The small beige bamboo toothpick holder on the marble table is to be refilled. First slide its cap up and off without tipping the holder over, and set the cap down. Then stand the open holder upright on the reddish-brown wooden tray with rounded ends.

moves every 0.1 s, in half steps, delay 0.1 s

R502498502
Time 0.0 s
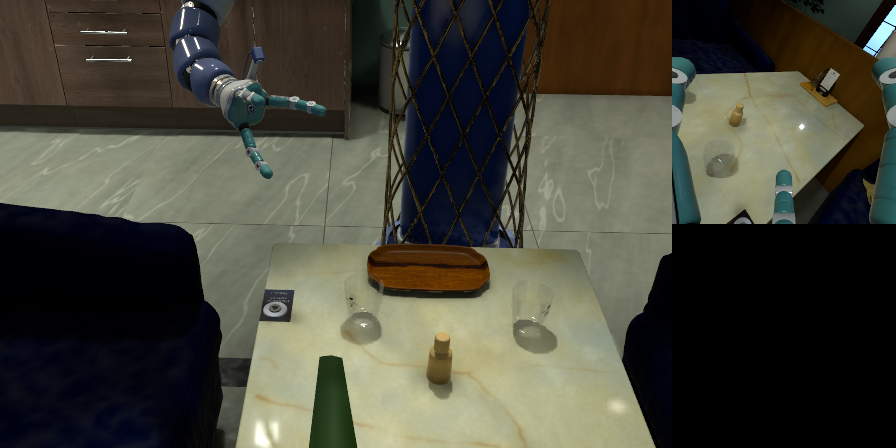C534 R477645538566507425425511434142t500418647i571541647m429541647e445604645

hold
Re506512505
Re509516507
R504496502e513522507
Re515524508
R502498502
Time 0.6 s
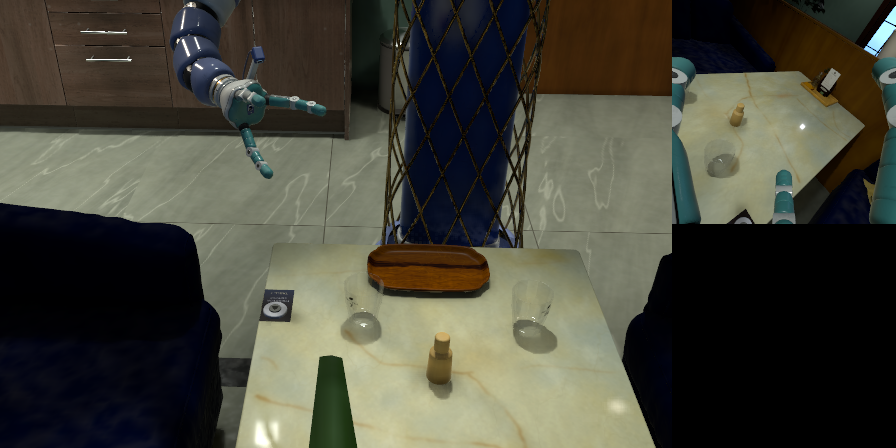C534 R477645538566507426425510434142t500418647i571541647m429541647e447607647

Re514524505
Re516524506
Re520526506
Re518524504
Re518522502
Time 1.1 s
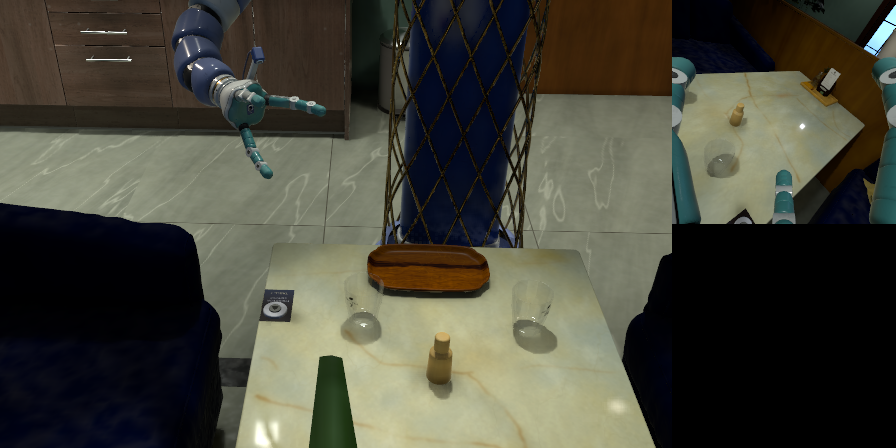C534 R477645538566507426425511434142t500418647i571541647m429541647e450611648

Re518524500
Re522524500
Re522524498
Re522522498
Re524524496
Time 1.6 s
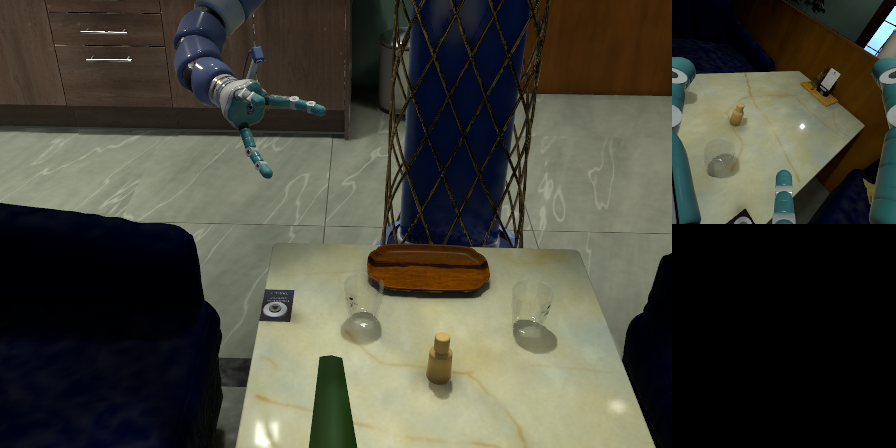C534 R477645538566507426425511434142t500418647i571541647m429541647e454615648

Re527524495
Re527522495
R502496502e529524491
Re533526489
Re531524487
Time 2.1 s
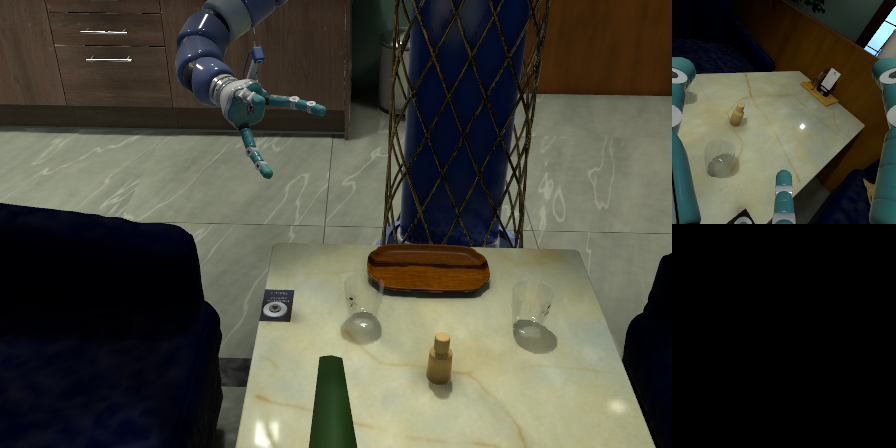C534 R477645538566507426425511434142t500418647i571541647m429541647e461620646

Re531522487
Re530524485
Re527522487
Re521520488
Re519518490
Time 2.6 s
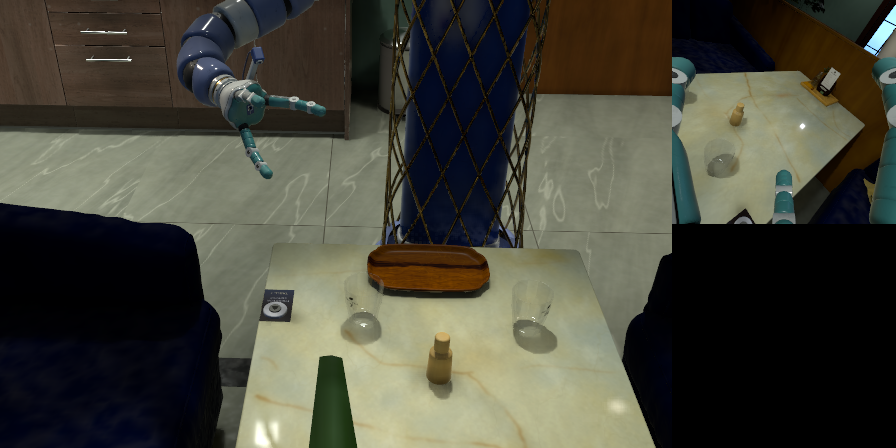C534 R477645538566507426425511434142t500418647i571541647m429541647e468625643

hold
Re511516493
hold
Re511518493
hold
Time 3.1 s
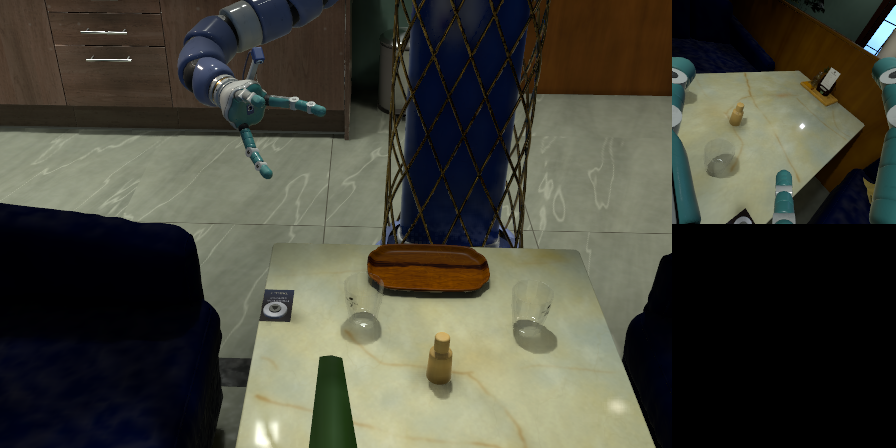C534 R477645538566507425425511435142t500418647i571541647m429541647e471628642

Re504514496
hold
hold
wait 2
R502498502
hold
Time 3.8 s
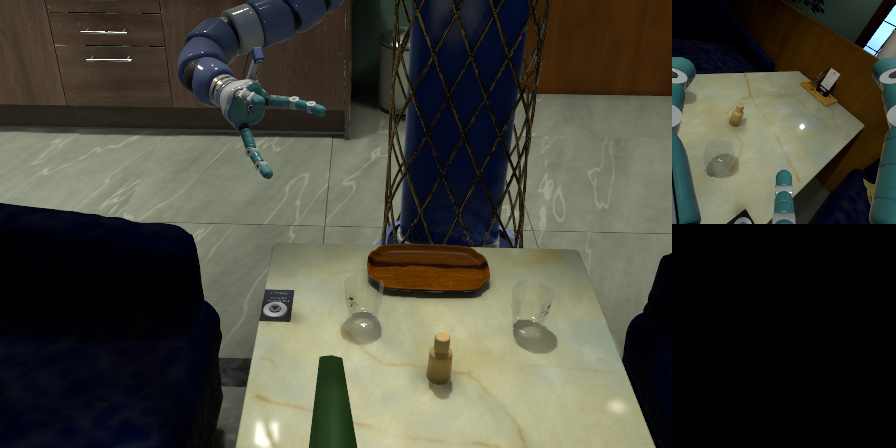C534 R477645538566507425425511434142t500418647i571541647m429541647e473630641

R502498502
Re504536498
Re504538500
hold
hold
R504490500e498526502
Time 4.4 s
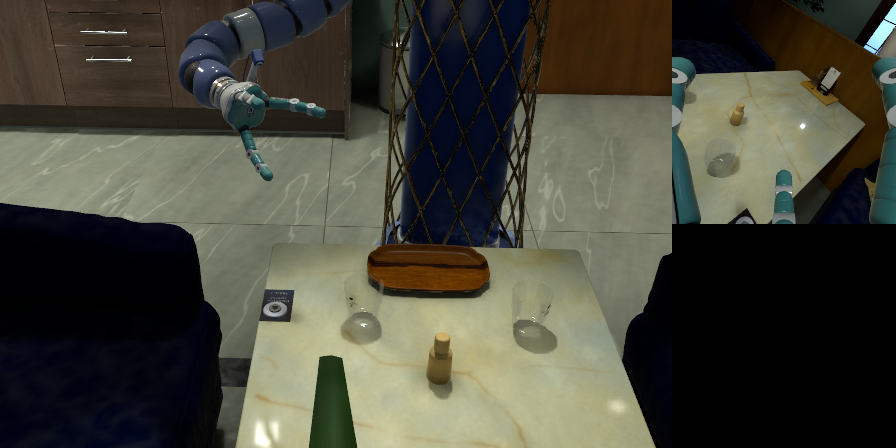C534 R477646538566507425425511435142t500418647i571541647m429541647e473633641

R508488497500500502500t500508500i493496500m507496500e506516499
R523488488505502507500t500512500i490494500m510494500
R543484476511504513500t500511500i490495500m510495500
R562478462516506522500t500508499i491495499m509495499
R577476451520508526500t500506500i491495500m509495500
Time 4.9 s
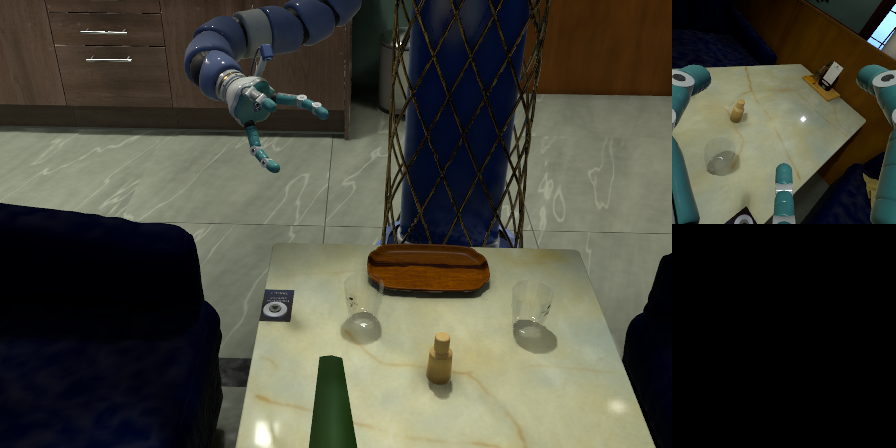C534 R481644535565515425424509436123t500430647i560535647m440535647e477636640

R586474446523508528500t500505500i491494500m509494500
R588472444523508530500t500506500i490494500m510494500e603452434
R592470441525508531500t500507500i490494500m510494500e618434423
R594470439527510533500t500508500i490494500m510494500e631420418
R597470437529512533500t500508500i490494500m510494500e635410417
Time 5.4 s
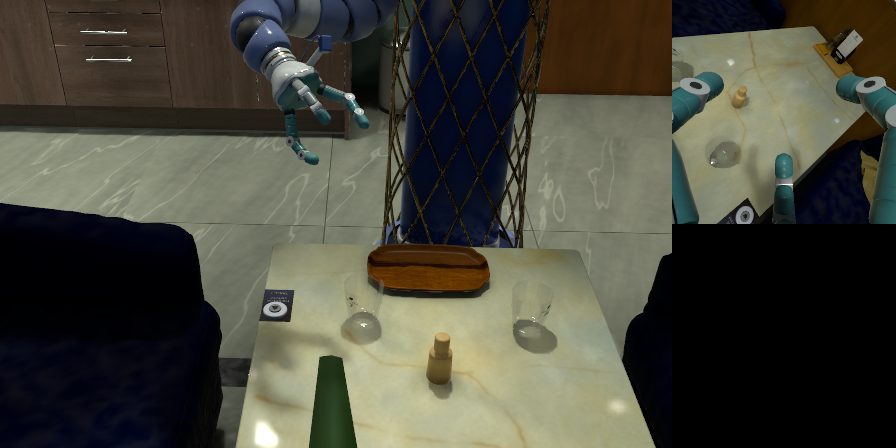C534 R501639522554542427419502442094t500440647i546526647m454526647e500628626

R601470437529512535500t500508500i490494500m510494500e635406419
R601470437529510535500t500508500i490494500m510494500e630400424
R601468437529510535500t500508500i495498500m505498500
R598468439529510535500t500511500i496498500m504498500
R592472441527510533500t500512500e583424436
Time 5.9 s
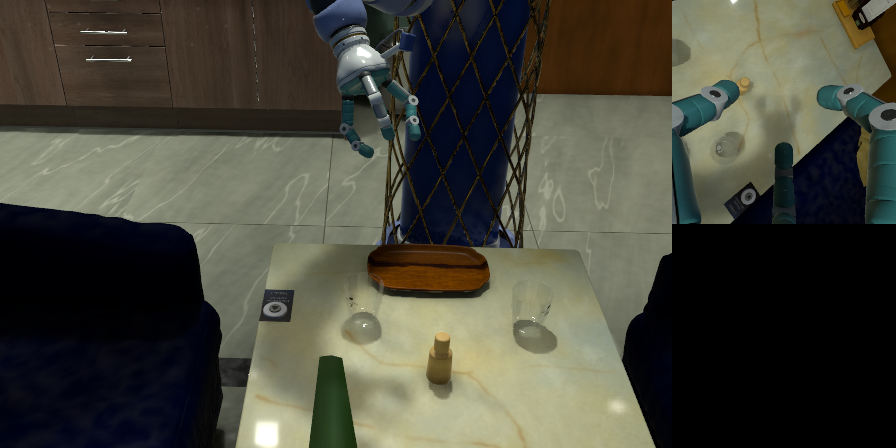C534 R522634508533570437415493448067t500453647i533519647m467519647e529607608

R586472444525510533500t500503499i493496498m507496498e572422439
R577476451521508528500t500502500i499499500m501499500
R572478459520506526500t500506499i493496498m507496498
R564480462518506522500t500516496i484491494m516491494
R560484466516506520500t500501500i499500500m501500500e513438451
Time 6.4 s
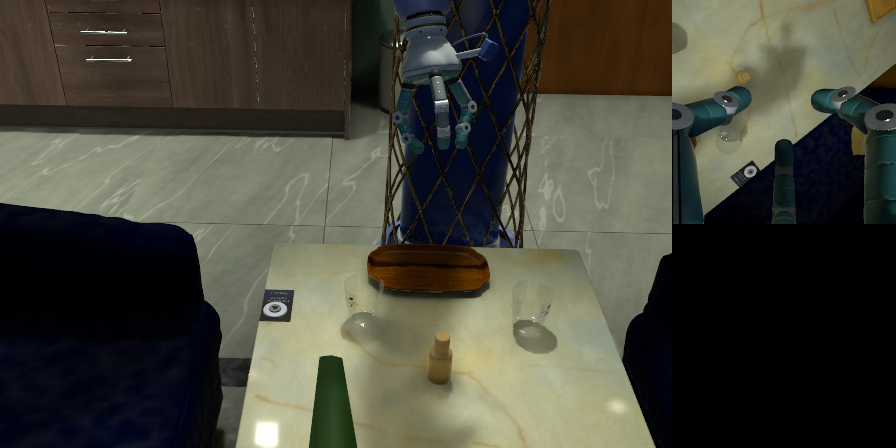C534 R541629495510586451415482451043t500467645i524514645m476514644e545588592

R551484469512506517500t500497501i507504502m493504502e504438454
R534492483509504511500
hold
hold
hold
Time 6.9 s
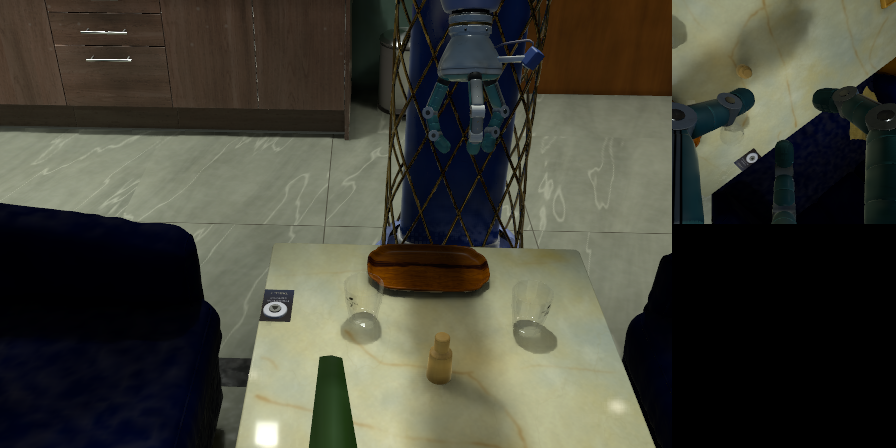C534 R548627491501590456415478452055t500464646i530518646m470518646e546579586

R502500502
hold
R502498502
R504496504
hold
R504496504
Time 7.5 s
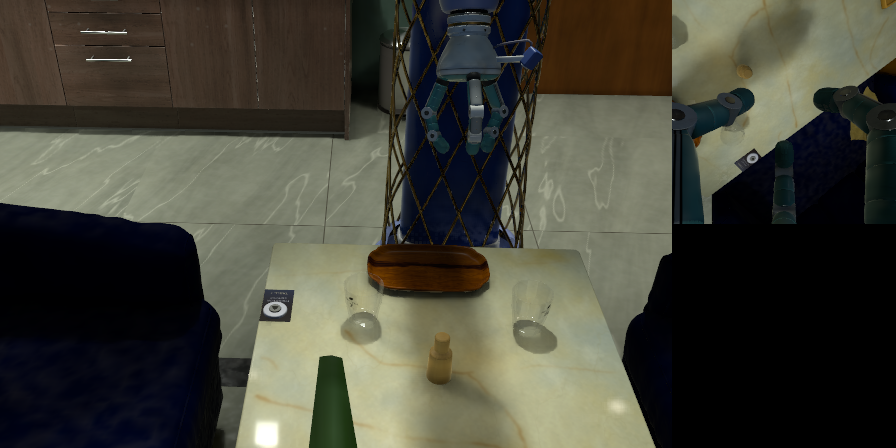C534 R547627491502590456415478452055t500464646i531518646m469518646e546580586

hold
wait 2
R502500502
R504506502e498506498
R504514502e498514498
R504522502e498526498
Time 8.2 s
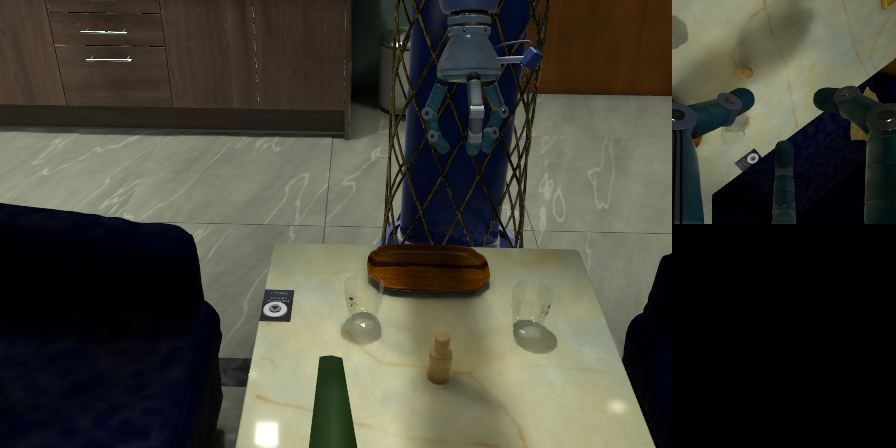C534 R548628491502590456415478452055t500464646i531518646m469518646e546581587

R502532502e496536498
R502542502e496544498
R502550502e498550500
R502554502e498552498
R502550502e498550500
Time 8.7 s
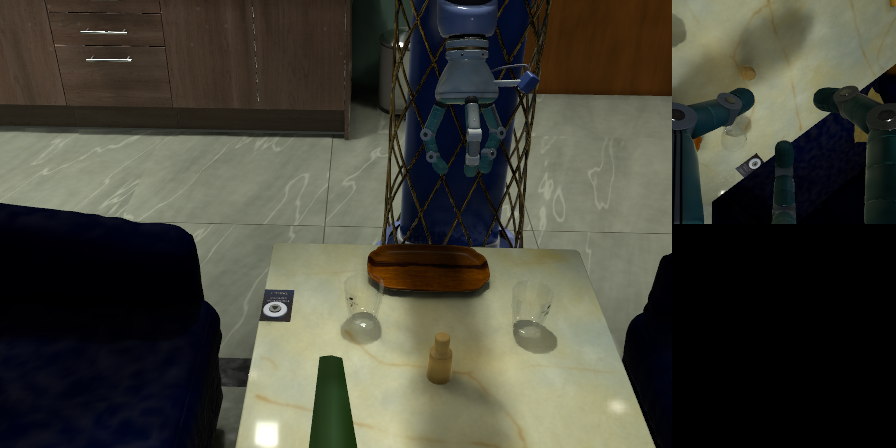C534 R548637491502590456415478452055t500464646i531518646m469518646e546588587

R502546502e496546500
R504544502e498546498
R504542502e498544498
R504540502e498542498
R502540502e496542498
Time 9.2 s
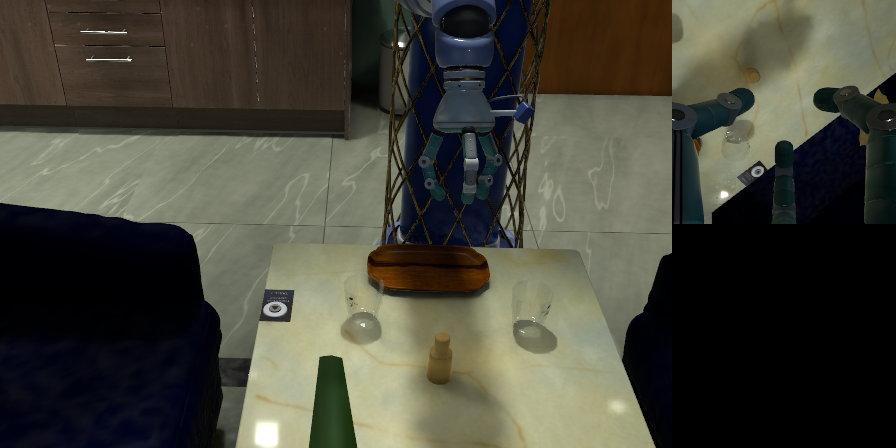C534 R548648491502590456415478452055t500464646i531518646m469518646e546599587

R502540502e496544498
R502544502e498548498
R502544502e498546498
R502542502e496542500
R502540502e496542498
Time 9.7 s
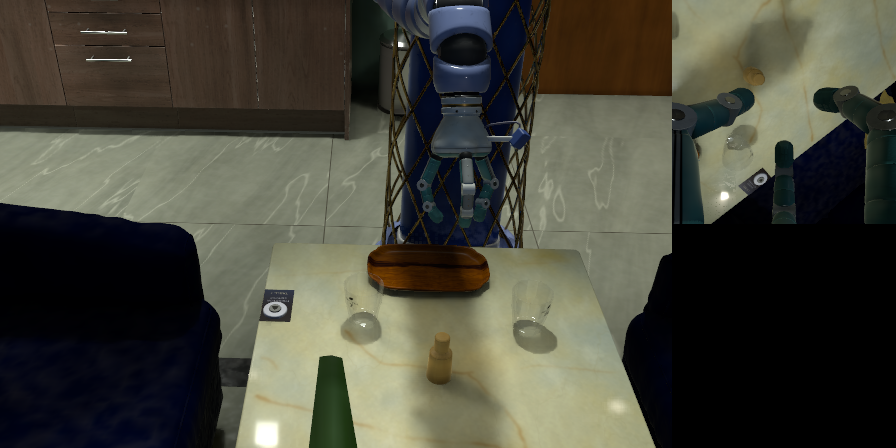C534 R548660491502590456415478452055t500464646i531518646m469518646e546612587

R502542502e496544498
R502542502e498546498
R502544502e498546498
R502542502e498544498
R504540502e498540498
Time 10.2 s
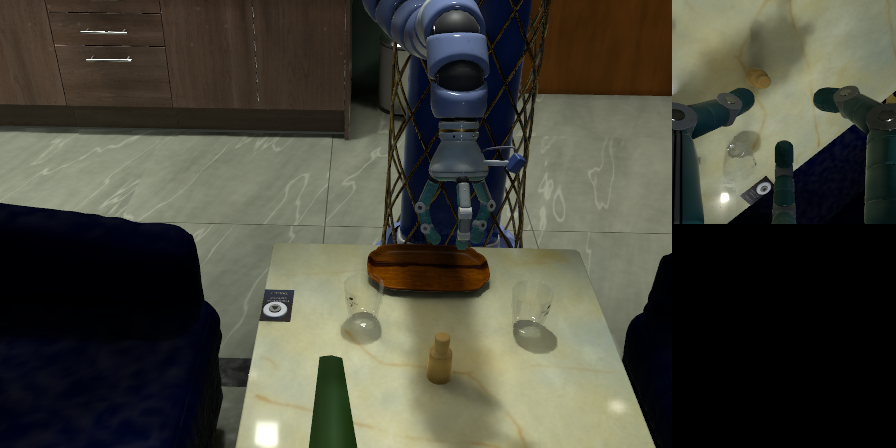C534 R548670491502590456415478452055t500464646i531518646m469518646e546622587

R504536502e498538498
R502536502e496538500
R502538502e496542498
R502546502e498548498
R502544502e498546498
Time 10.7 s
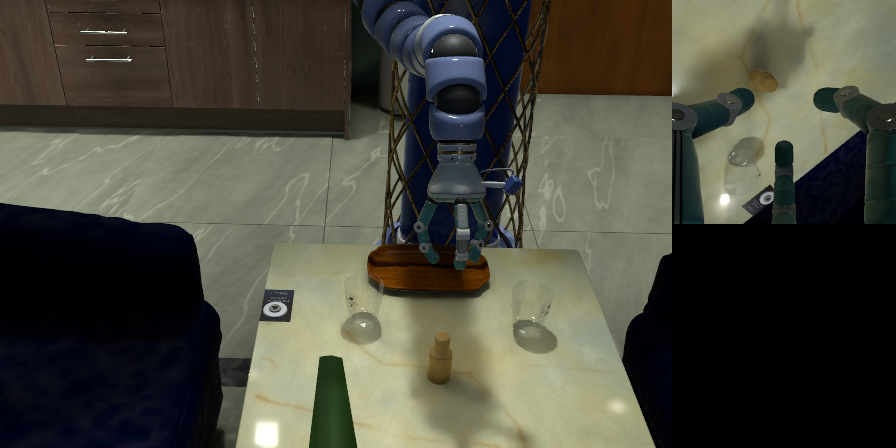C534 R548678491502590456415478452055t500464646i531518646m469518646e546629587

R502540502e498542498
R502536502e498540498
R502538502e496540498
R502540502e496542498
R502544502e496546496
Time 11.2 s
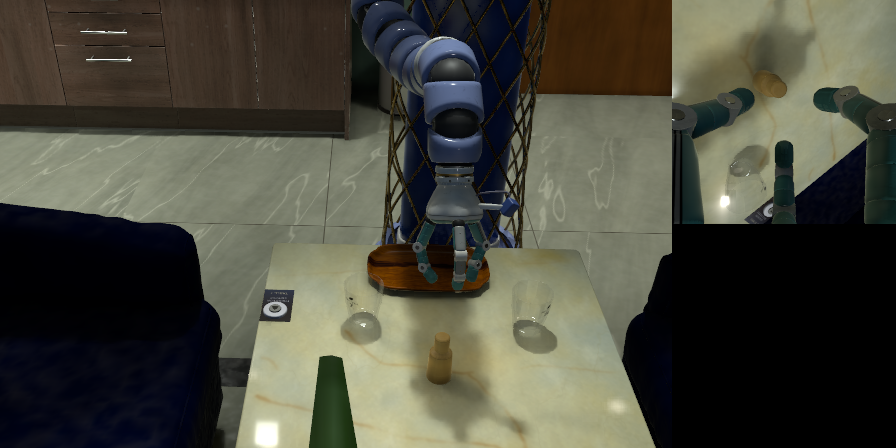C534 R548689491502590456415478452055t500464646i531518646m469518646e546641587

R502544502e498548498
R502544502e498548498
R502540502e498544498
R502532502e498538496
R502522502e496528496
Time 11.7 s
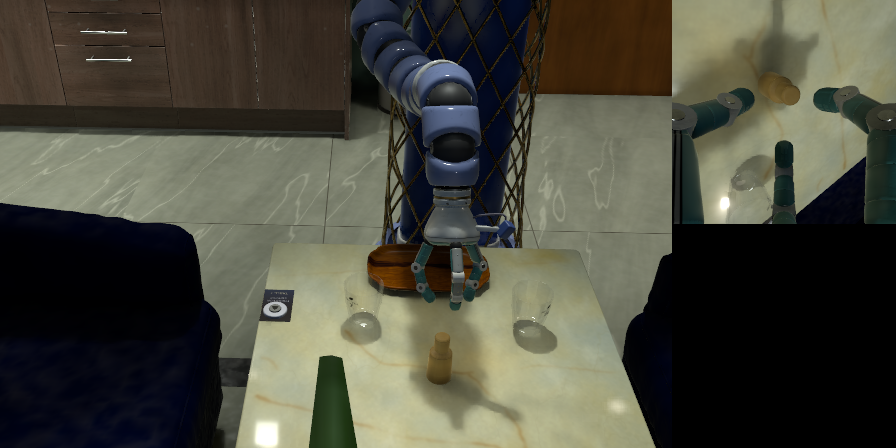C534 R548699491502590456415478452055t500464646i531518646m469518646e546651587

R502512502
hold
hold
hold
R501504492506498501500t500502500i497498500m503498500
R498508484512498499500t500510498i487492496m513492496
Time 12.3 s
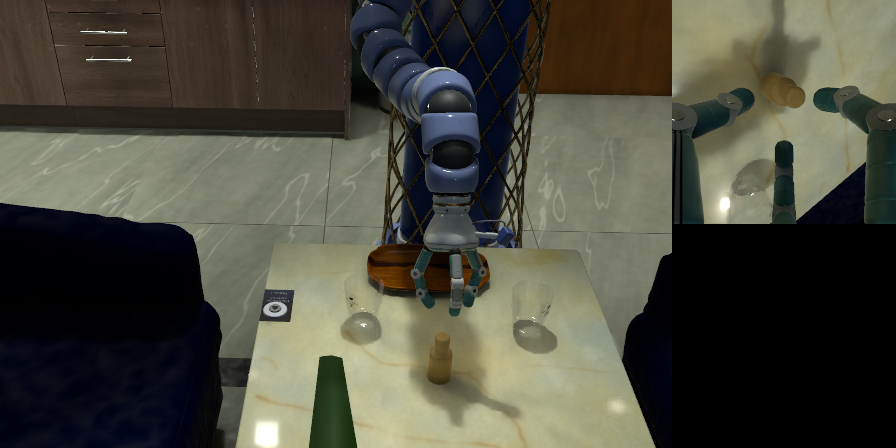C534 R548701491502590456415478452055t500464646i531518646m469518646e545653586

R492512477516500500500t500504500i496498500m504498500
R490512475516500498500t500503501i498499501m502499501e449452441
R490512475517500496500t500505499i494497499m506496499e454448439
R490514479517500496500t500503501i499500501m501499501e463448442
R492512481514500497500t500508497i490494496m510494496e475446445
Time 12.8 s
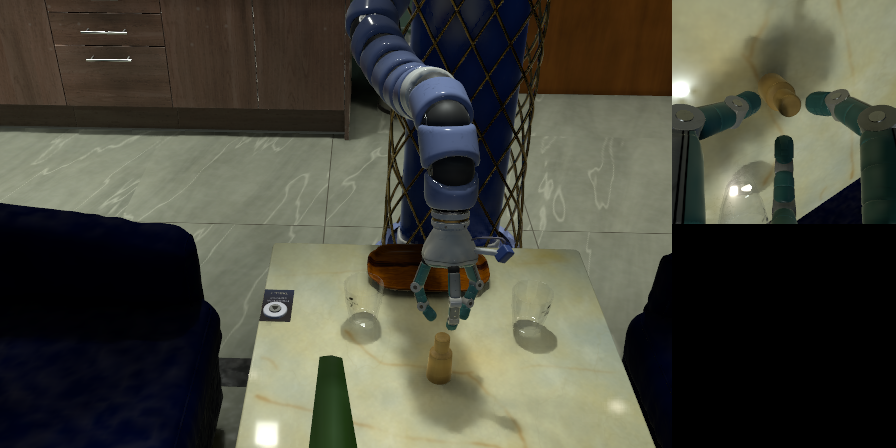C534 R546704486503594467415485449040t500471646i524514646m476514646e537644575

R494516483514500497500t500499501i501500501m499501501e485440446
R493518485512500497500t500499501i501500501m500501501
R495530489t500501500i499499500m501499500
R498542498504500498500t500500501i500500501m499500500
R500542498t500507498i491495497m508495497
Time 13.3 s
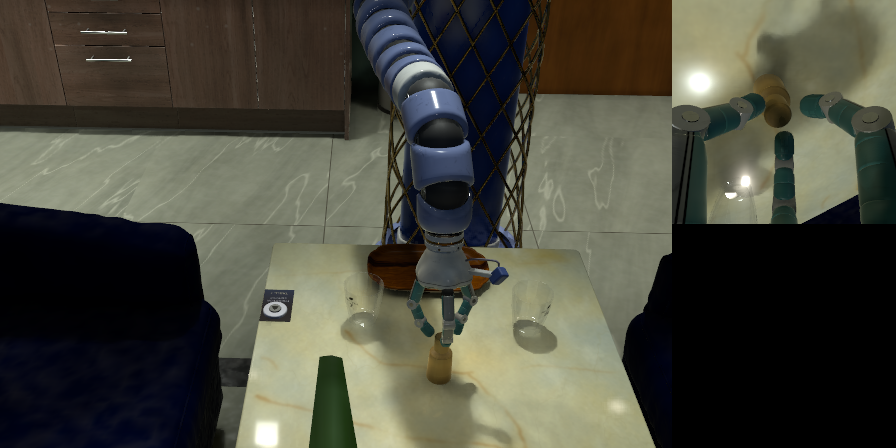C534 R544709482505597477415492448032t500474646i520512646m480512646e533631564

R502532500t500501500i500500501m500500501
Rt500507498i492496497m508496498
Rt500499501i504503502m496502502
Rm496502502
Rt500497501i506503502m494502502
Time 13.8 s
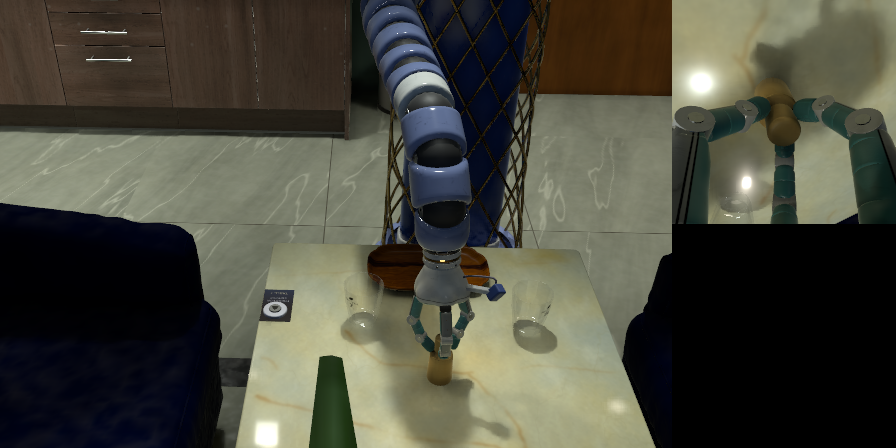C534 R544716482505597478415493448025t500478646i516510645m482511646e534633563

Rt500499501i503501501m497501501
R502500502m499500500
R502504504m501500500
R502510504
R502514504500502502500
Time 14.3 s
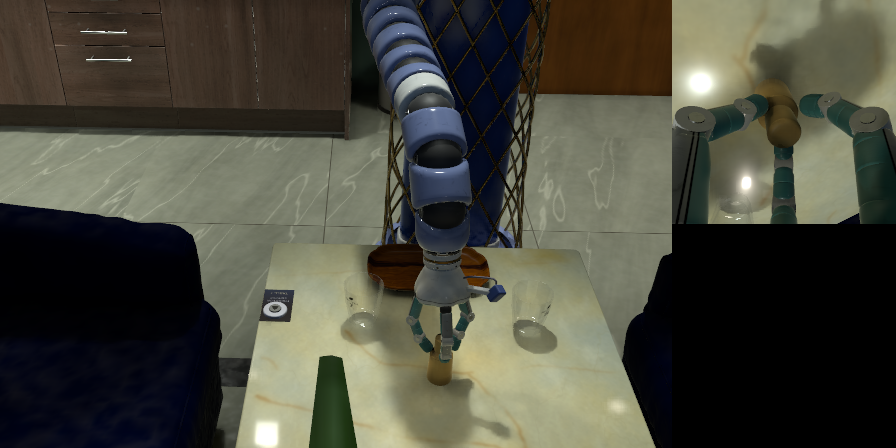C534 R544717482505597478415493448032t500476647i520511647m479512647e534633563

R502514502t500502500i495497500
R502512502t500501500
R500512502500500500500i495497500
Ri495497500
Ri495497500
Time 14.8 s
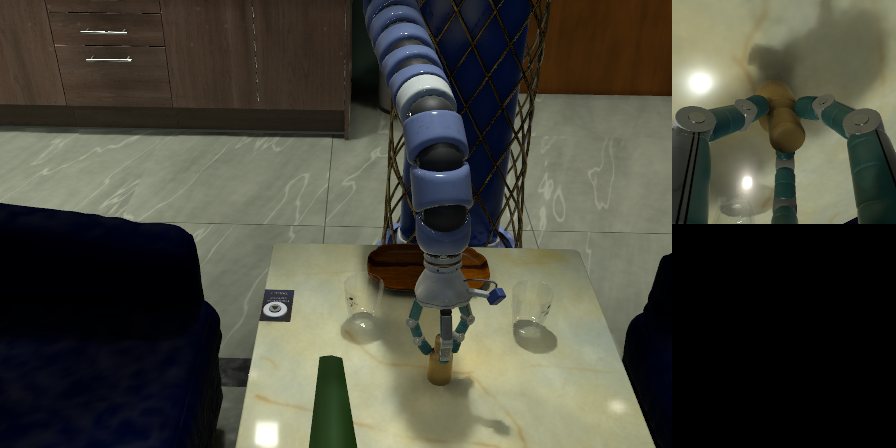C534 R545718482505597478414492449029t500477647i516509647m478514647e535633562

R500510502498500502500t500502499i497499498m504496498
R500510504496500502500t500506498i492496496m509493496
R500510504494500501500e487514513
R498508504492500501500i493496496
R498508504488500501500
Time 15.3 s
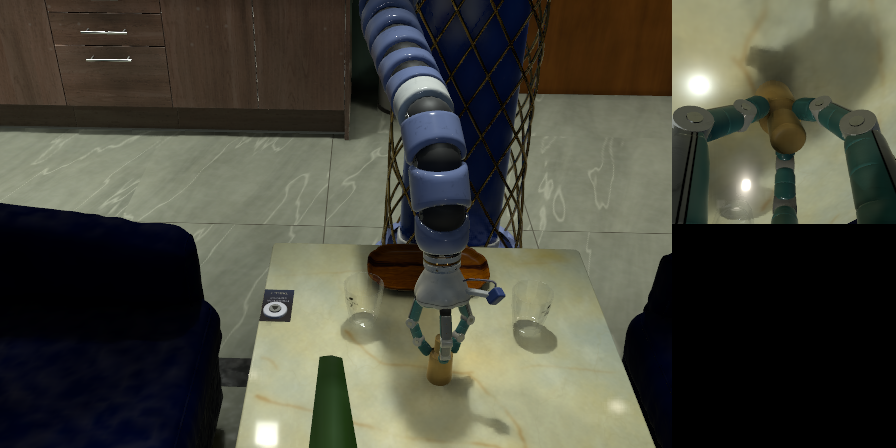C534 R545718482505597476415492449027t500478646i514508647m479514647e534635564

R497508506486500501500
R497508506486502501500
R500508504486502501500
R500508504486500501500
R500506504484500500500i491495495m509492496
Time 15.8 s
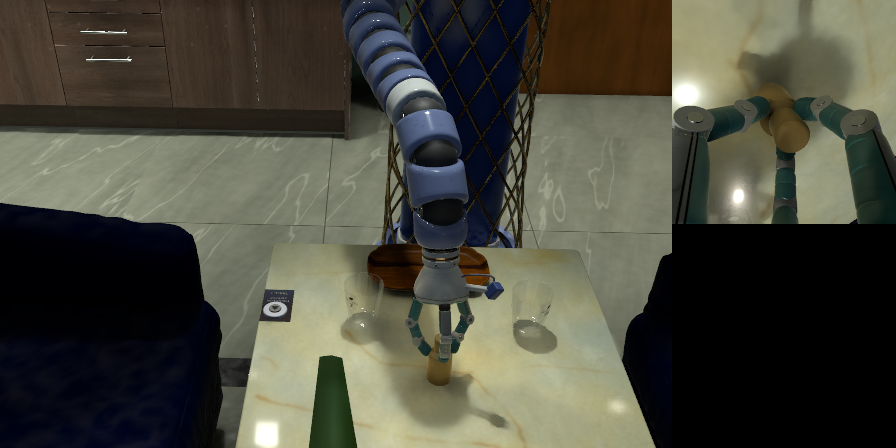C534 R545718482505594466414487450028t500479645i515509647m479515647e529641572

R500506504484500500500i489494494m510490495
R500506504484500500500t500506499i488493494m511490495e487518533
R500508504486500501500i487493493m512490494
R500508504486500501500t500507498i486492492m514489494
R500508502484500500500t500508497i484492491m515489493
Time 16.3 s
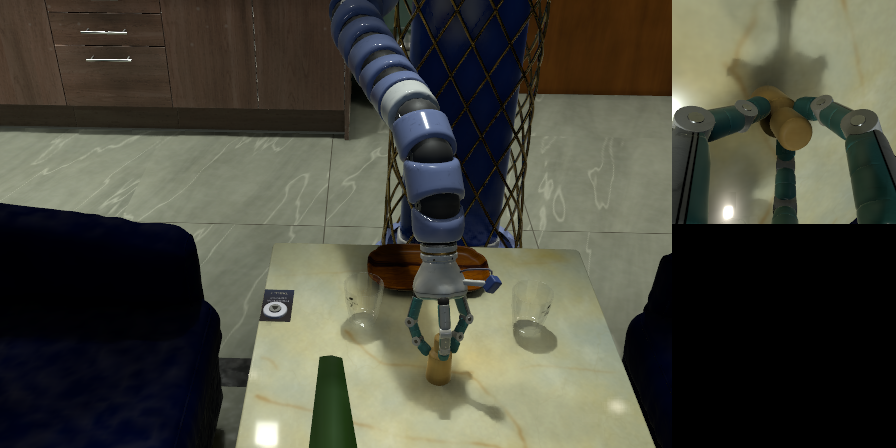C534 R544718483505590457414482452028t500479645i516509647m479514647e527643577

R498506504484502500500t500509497i483491490m516488492
R500506504484502500500t500509497i482490489m517487492
R500506502486500501500t500510497i481490488m518486491
Rt500512496i482490489m519487491
Ri481489488m520486490
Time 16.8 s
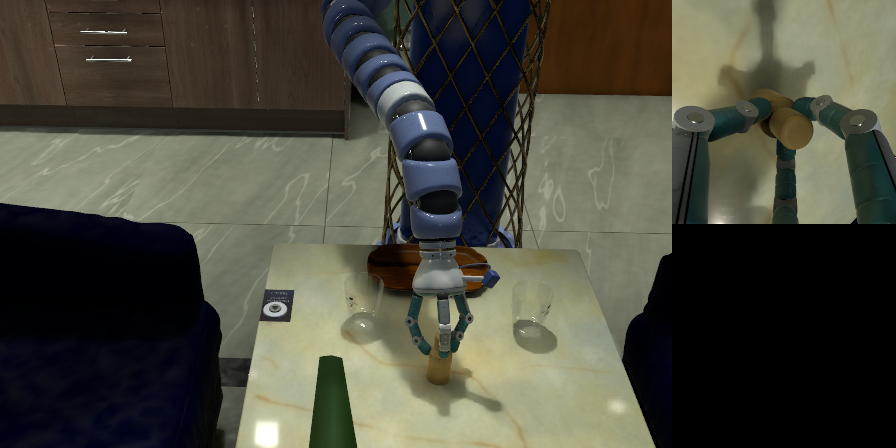C534 R545718483506585447414478455026t500480645i515508647m479514647e525646584

Rt500513495i480489487m521486489
Rt500513495i479488487m522485489
Rt500514494i478488486m523484488
R498506500t500513495i479488487m522485489
R498502500t500504498i490495493m513490494
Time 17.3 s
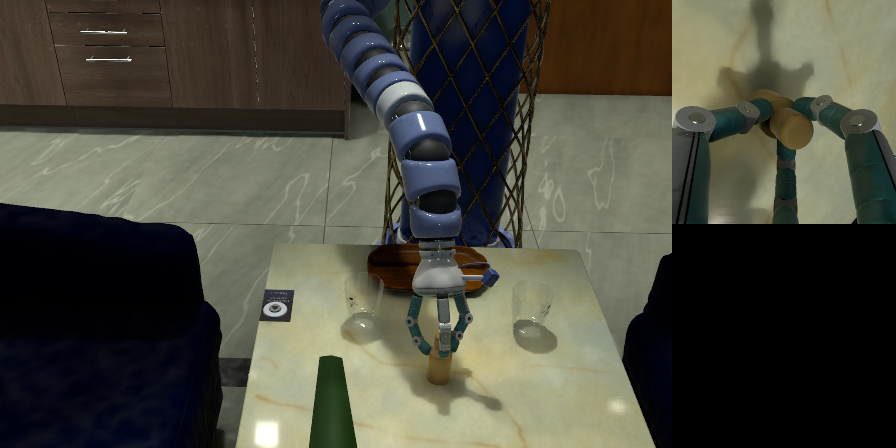C534 R545718483506584447414478455025t500481644i515508647m479515647e525646584

R498496500t500493501i505503498m500497498
R500492500t500488503i512508500m494501500
R500488500496500504500t500488502i513508500m493503500
R500484500489500505500t500490502i510506501m492503501
R504480496485500505500t500497500i504502500m497501500
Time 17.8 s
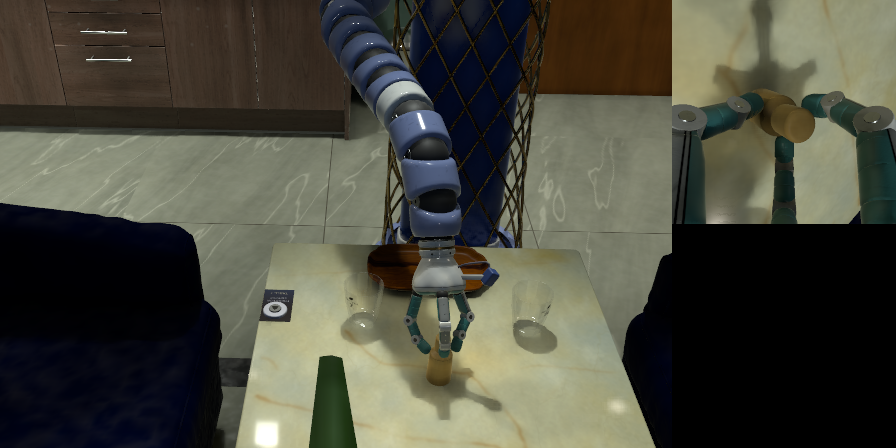C534 R544717483506584446414477455042t500470646i524514646m475515646e525646585

R519476492484498500500t500501500e514524519
R521478490488496501500m501500500e528544519
R515484493492498499500e536554522
R500492500494500501500e538556520
R487506509496504502500e540558524
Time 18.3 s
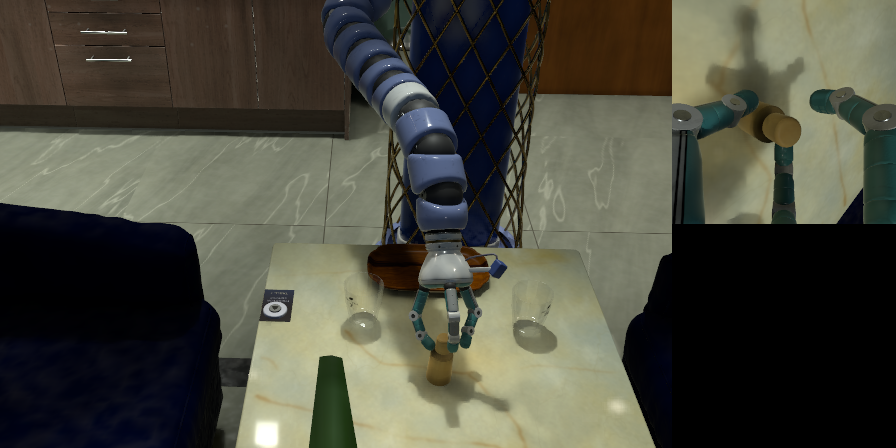C534 R547712481505578438415471456048t500468647i528516646m472516647e530653590

R481508512e532548521
R489508509496504502500
hold
R502498502496500504500
R502494500496500504500
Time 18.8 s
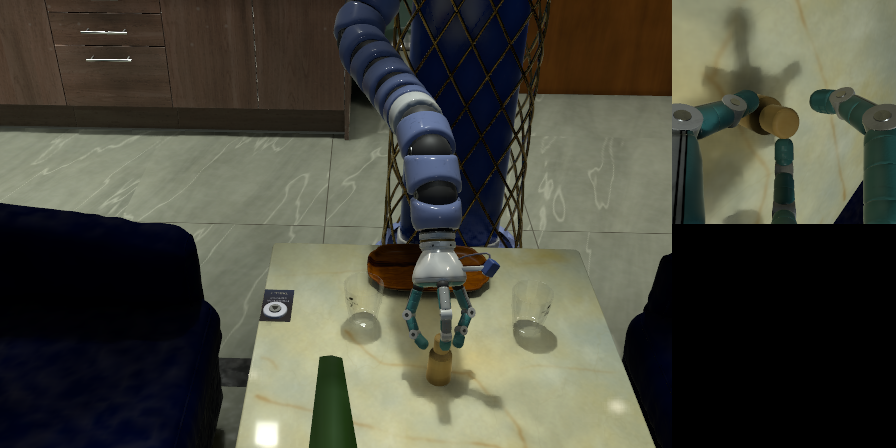C534 R544713482504577436414470459048t500468647i528516646m472516647e535660594

R504492500494500501500e517514510
R506488499488500501500e533528515
R504488500486500503500e546536527
R500492502488502503500e536530518
Re521518510
